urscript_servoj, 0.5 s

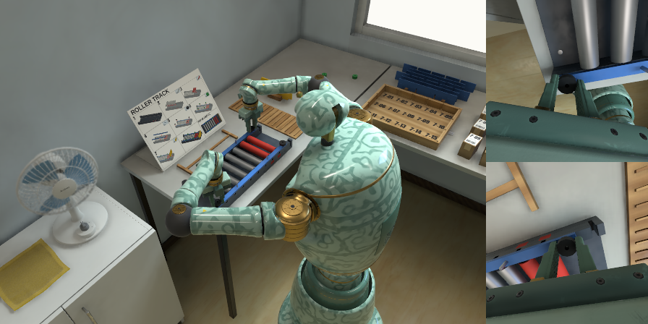R joints 97 45 -88 79 -127 106 13, 588 -306 869, -1 0 -100, -22 -98 0, 27. L joints 104 38 -99 113 -122 99 15, 460 139 871, 0 -1 -100, -51 -86 1, 27. Torso joints 238. Base. Camera -208 875 1998, 43 -59 -69, -83 -55 -5
servoj([1.6873, 0.7939, -1.5349, 1.3846, -2.2103, 1.8529, 0.2265]) # right
rq_move(192) # right
servoj([1.8110, 0.6596, -1.7196, 1.9807, -2.1333, 1.7217, 0.2620]) # left
rq_move(192) # left
set_torso([0.238])
set_base([0.000, 0.000, 0.0000])

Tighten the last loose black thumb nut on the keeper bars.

servoj([1.5915, 0.7895, -1.3824, 1.3889, -2.3427, 1.9470, 1.2906]) # right
rq_move(253) # right
servoj([1.9238, 0.6343, -1.8538, 1.9825, -2.0311, 1.5992, -0.7826]) # left
rq_move(253) # left
set_base([0.000, 0.000, -0.0003])
